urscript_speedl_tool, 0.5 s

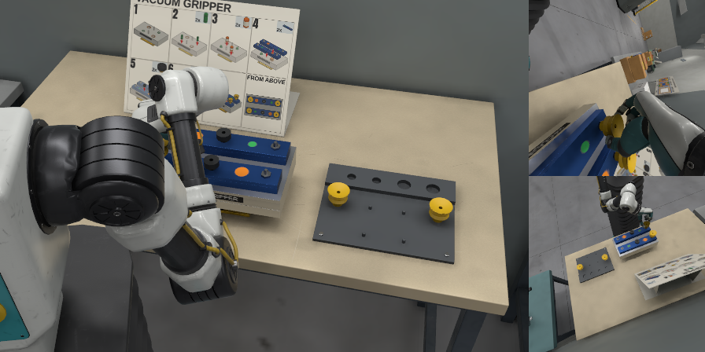R -221 785 941, -4 90 44, -100 -1 -8, 22, tips 15 21 124, 17 72 125, 7 45 63, -10 43 55, -22 42 50. Base. Camera 938, 0 68 73, 100 1 0

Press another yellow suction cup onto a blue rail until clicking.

speedl(in_tool([-0.001, 0.000, 0.000, 0.00, 0.00, 0.00]), a=5)
rq_move(151)
set_thumb([-0.002, -0.026, 0.000])
set_index([-0.004, 0.025, 0.001])
set_middle([0.000, -0.003, 0.016])
set_ring([0.001, -0.003, 0.009])
set_little([0.001, -0.002, 0.009])
set_base([0.000, 0.000, 0.000])
